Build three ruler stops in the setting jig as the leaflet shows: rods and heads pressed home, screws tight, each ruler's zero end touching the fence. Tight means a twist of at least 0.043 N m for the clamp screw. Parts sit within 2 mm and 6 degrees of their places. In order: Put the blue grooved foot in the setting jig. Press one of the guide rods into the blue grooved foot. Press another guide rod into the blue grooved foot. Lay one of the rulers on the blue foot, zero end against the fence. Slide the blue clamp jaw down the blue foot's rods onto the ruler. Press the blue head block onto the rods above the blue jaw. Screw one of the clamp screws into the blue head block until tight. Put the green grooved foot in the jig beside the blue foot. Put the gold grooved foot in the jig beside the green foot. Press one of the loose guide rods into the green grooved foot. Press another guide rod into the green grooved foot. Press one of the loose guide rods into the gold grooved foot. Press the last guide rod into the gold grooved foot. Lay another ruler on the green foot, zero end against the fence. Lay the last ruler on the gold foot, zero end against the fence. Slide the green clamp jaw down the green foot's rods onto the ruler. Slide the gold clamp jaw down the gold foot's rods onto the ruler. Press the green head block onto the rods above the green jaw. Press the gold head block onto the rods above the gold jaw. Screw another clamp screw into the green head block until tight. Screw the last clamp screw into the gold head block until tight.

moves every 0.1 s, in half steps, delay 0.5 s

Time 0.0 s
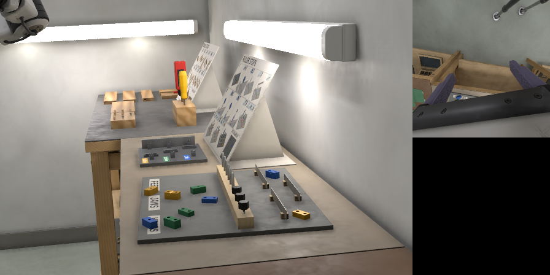C512 R373533525500600500447500585110e389495612

hold
B503498497
B510493490
B520486480
B531479470
B540472461
B547467454
B552462449
B556460446
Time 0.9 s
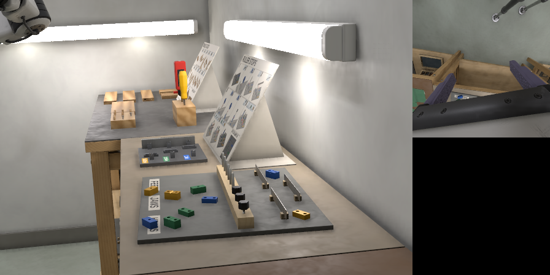C512 R375533523500600500448500586110e391495610

B557459444
B556459444
B553461447
B548465452
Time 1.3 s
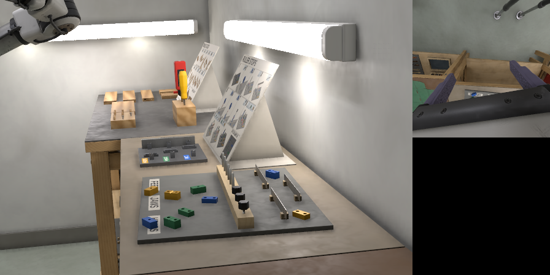C512 R389533509500600500458500591110e412495595

B542470458
B534476466
B525483476
B514491486
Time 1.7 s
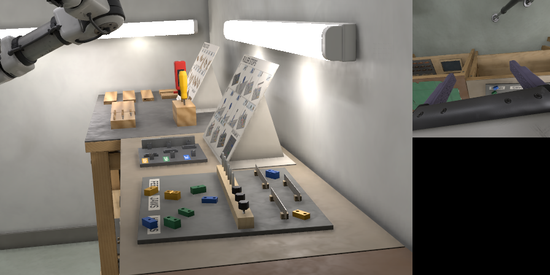C512 R405533485500600500473500596110e441495567

hold
hold
hold
hold
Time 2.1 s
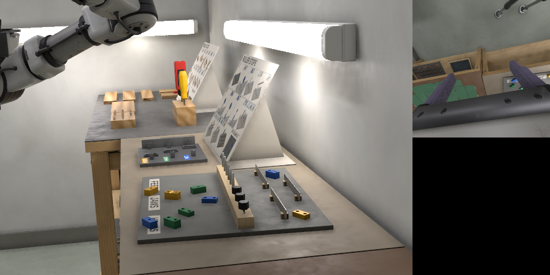C512 R414533467500600501484499599110e461495543

hold
hold
hold
R512500514500498500460
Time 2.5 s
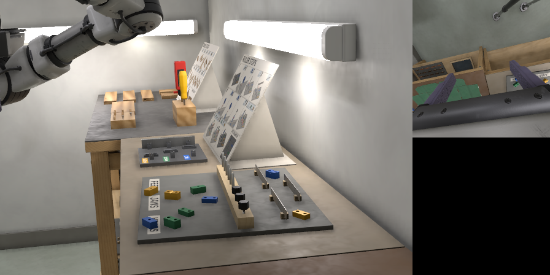C512 R415533465500600500486500599110e464495538

R527502530500496500460
R549510552500494500460
R564520568500492500500
R574526581500490500500
R576528585500490500460
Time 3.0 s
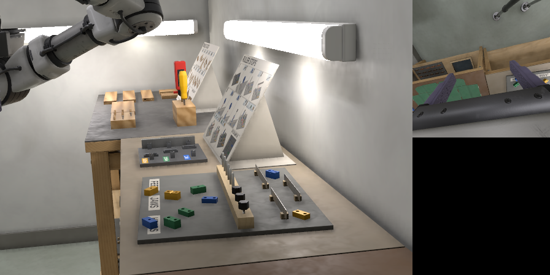C512 R415533465500600500486500599110e464495538

R578532586500490500460e507520618
R579532584501490498468e495506624
R581532586503490500500e488512619
R578532586502490501500e484524611
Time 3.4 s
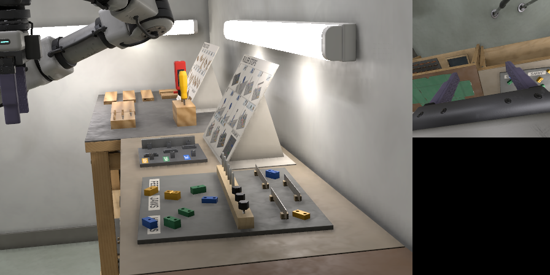C512 R426536476500600500481500598087e468497549

R578534586500490500500e470508613
R579532584500490500500e464504608
R578530586501490498500e465518596
R579532584500490500500
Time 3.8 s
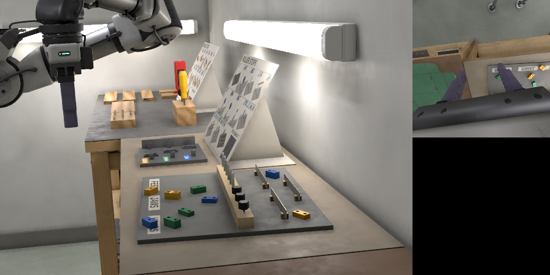C512 R442542493500600500474500597057e471502573

R579534584501490498500
R579532584501490498500
R578530586501490498500e458510563
R578532586500490500500e453494560
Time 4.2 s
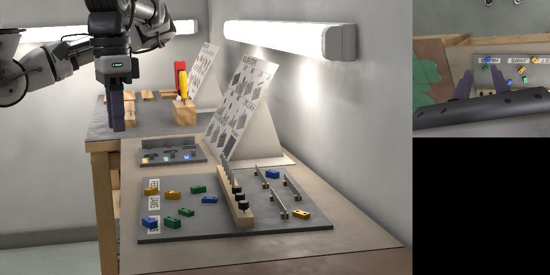C512 R458549510499600500467500595038e466505596

R579532587500490500500e457498550
R579532584501490498500e467514540
R579532584501490498500
R579532584501490498500
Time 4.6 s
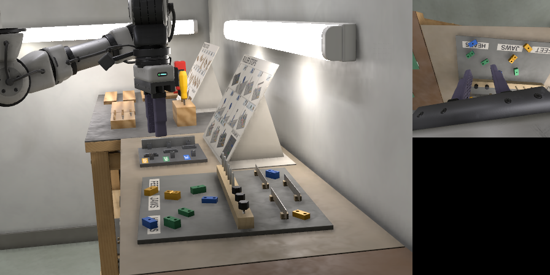C512 R474555527500600500461500592038e460512613

R579532587500490500500
R579532584500490500500
R579532584500490500500
R579532584501490498500
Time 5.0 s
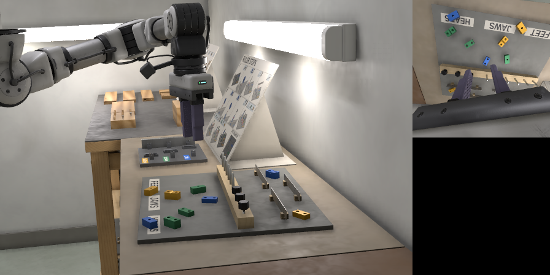C512 R490562544500600500455500589038e452513624

R578532586501490498500
R579534584501490498500
R577538580501490498500
R572538574501490498500
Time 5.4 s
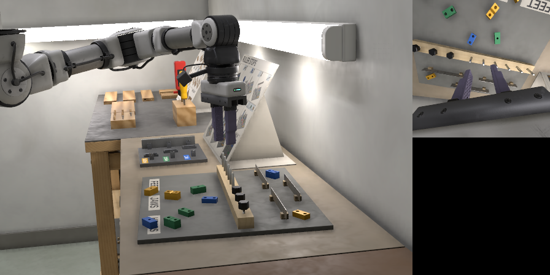C512 R507568562499600500449500586038e448518629

R555536556500492497500
R538532539500494497500
R520520517
hold
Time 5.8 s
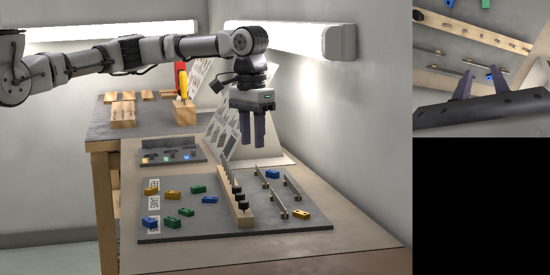C512 R522575579499600500443500582038e448522630

hold
hold
hold
R499516502
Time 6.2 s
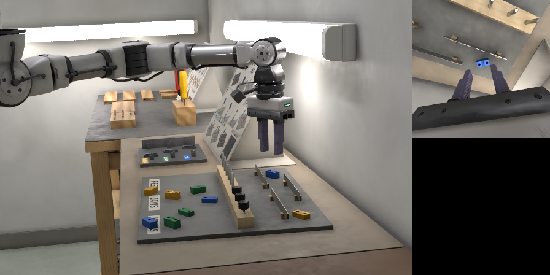C512 R533582590500600500439500579038e451526627

R498530503502498501500
R498540503
R497532500
R497520500
hold
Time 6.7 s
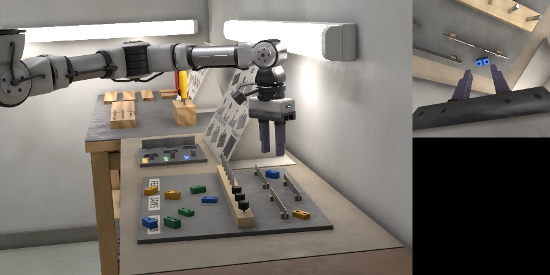C512 R533583590500600500439500579038e451526627

hold
hold
R502512501
R500524503
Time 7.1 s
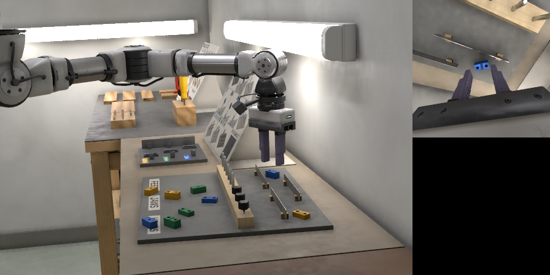C512 R532589590500600501438499578038e451529627

R499530502
R500524500
R500514500
hold
hold
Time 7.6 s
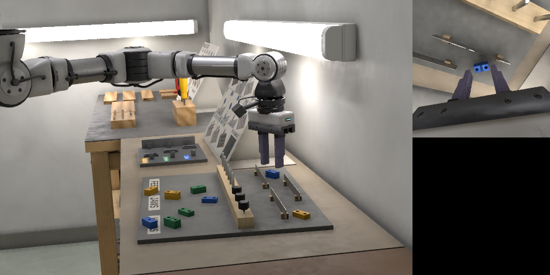C512 R532590590500600501438499578038e451530627

R500500500500500500462
hold
hold
hold
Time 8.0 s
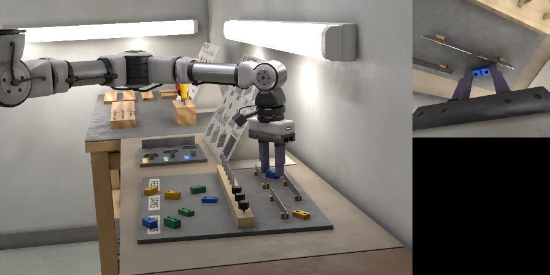C512 R532595591500600501438499578038e451532627

hold
hold
hold
hold
R497476500500496500500
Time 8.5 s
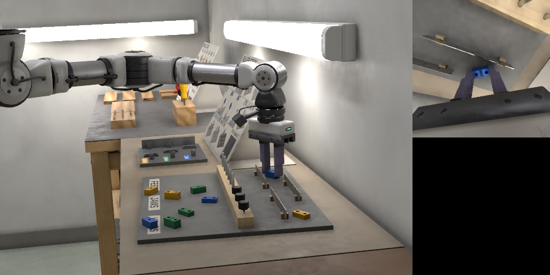C512 R532596591500600501438499578031e451532627

R491450506500490500500
R467432520500482500500
R441436536500476500500
R417452550500470500500e424480561
R405472556499470502500e412494564
R400492563499470502500
R399502564499468502500
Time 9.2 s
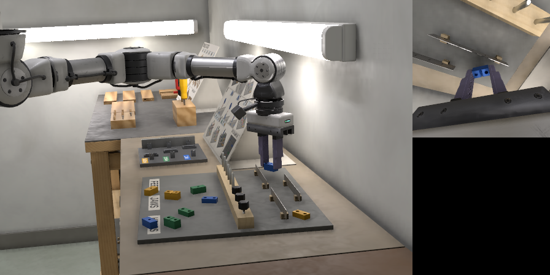C512 R531589591500600501434499576031e450530628

R401508568499468502500
R408508576499468502500
R418508586500470500500
R427508593500470500500
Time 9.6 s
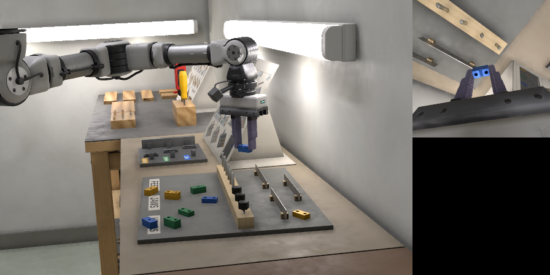C512 R515581602500600501421500561031e436525640

R440508600500470503500
R451508606500468503500
R463508612500468500500
R473508615501470498500
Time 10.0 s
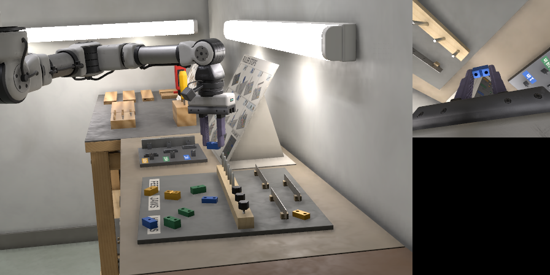C512 R496582616500600500409500542031e416526650

R482508617500470500500e473512502
R487510618500470500500
R489514614500470500500
R488516606503472500500
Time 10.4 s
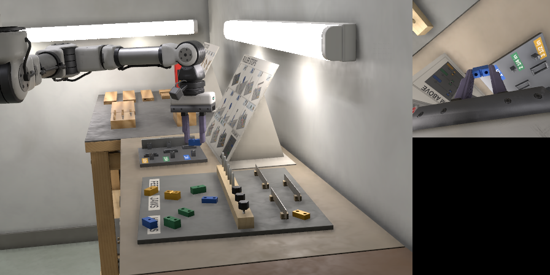C512 R485584637499600500402499522031e398526654

R490520583503478500500
R495520556501484498500
R500514527500492500500
R500506510
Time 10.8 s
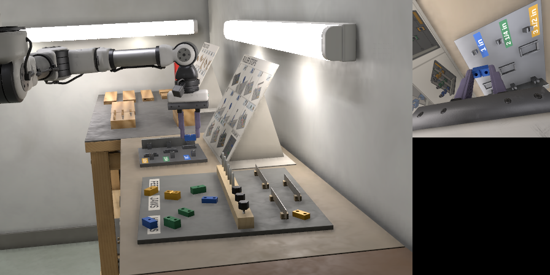C512 R481585660500600499400500501031e392528655

hold
hold
hold
R498506499500498500500
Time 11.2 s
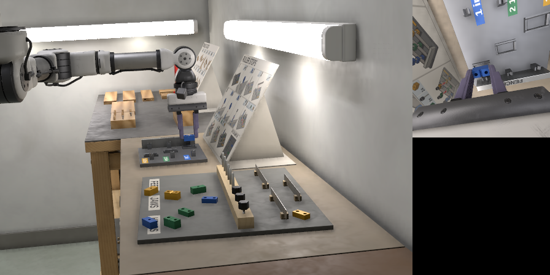C512 R480589676500600500401500486031e392530655

R497512498
R497514498
R500512500
R500512500
R500512500
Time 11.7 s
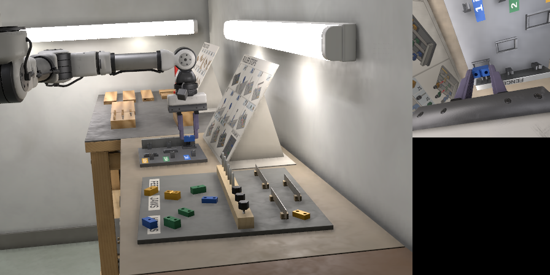C512 R480590676500600500401500486031e392530655

R500512500
R501510498
R501508498
hold
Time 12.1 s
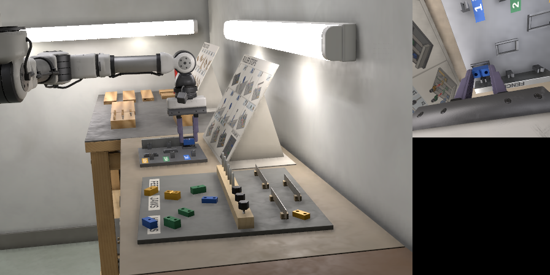C512 R479592676500600500401500485031e392531655

hold
hold
R500500497499500502510
R500500497499500502505
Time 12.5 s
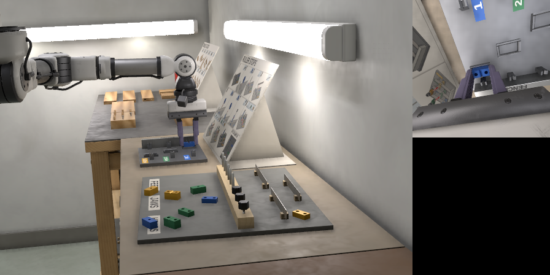C512 R479595676500600500401500485031e392532655

hold
hold
R500500500
hold
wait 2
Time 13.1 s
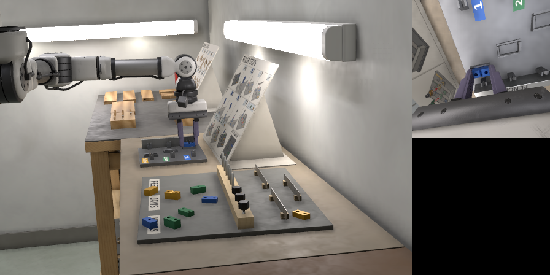C512 R479595676499600500401499485031e392532655

hold
hold
hold
R499500502
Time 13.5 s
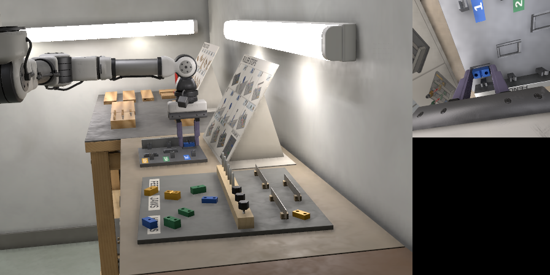C512 R479595676499600500401499485036e392532655

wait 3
R500482500
R500468497
R505464484500496500500
R512474464500490500500
R522478434500482500500
R529480412500474500484
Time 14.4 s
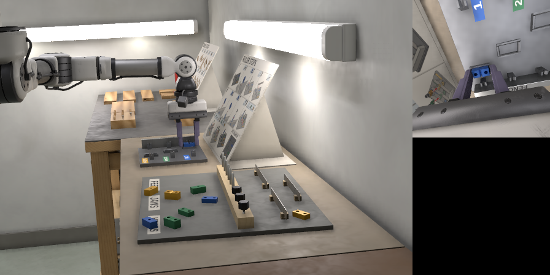C512 R479595676499600500401499485036e392532655

R534480395500470500500
R537480390500470500500
R540480387500470500500
R538480386500470500500e550496493
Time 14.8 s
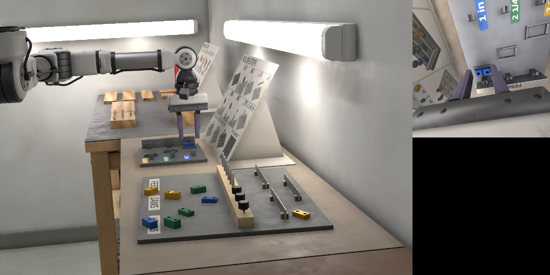C512 R481588671499600500402499481036e392529655

R537480388498470499500
R537482388498468499500
R537482388500468500500
R538486386500470500500
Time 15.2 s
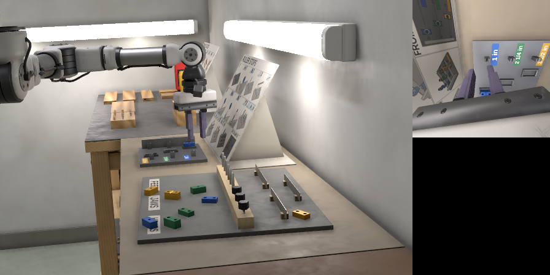C512 R487584650499600501408499462020e397527655

R537488388500470500500
R535492396497472500500
R527500418499476502500
R519508444500482500500
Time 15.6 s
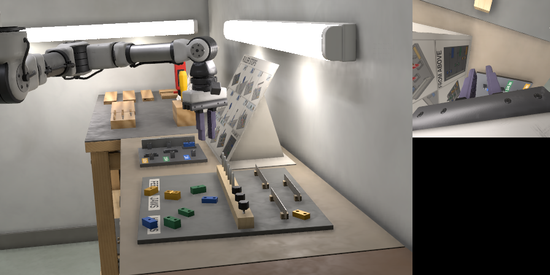C512 R495580627500600501418500442020e407525653

R509508472
R503504490
hold
hold
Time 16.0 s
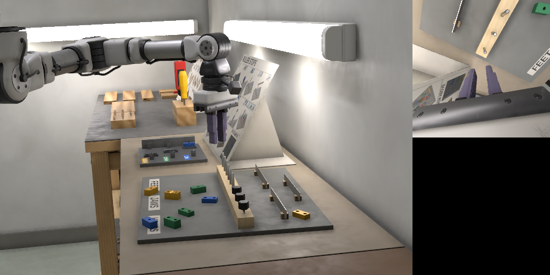C512 R501578606499600500431500427020e421523648

R501514498498500499500
R502526497
R501536498
R500536500
R500534500
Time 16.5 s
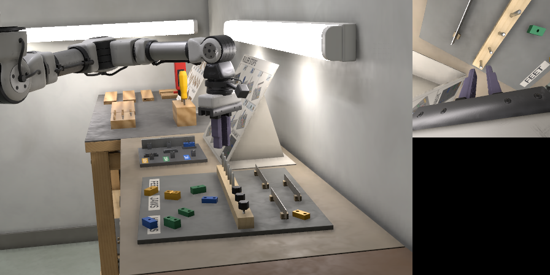C512 R503579600499600501436500423020e426523645

R500526500
R500516500
hold
R500500500
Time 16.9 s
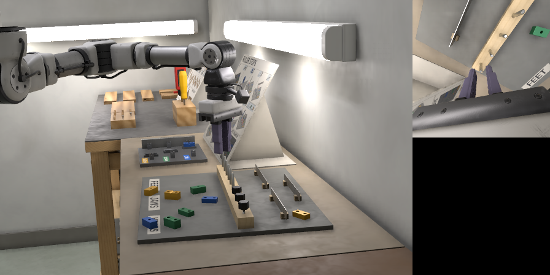C512 R503584600499600500436500423020e426525646

R500498500500500500480
hold
hold
hold
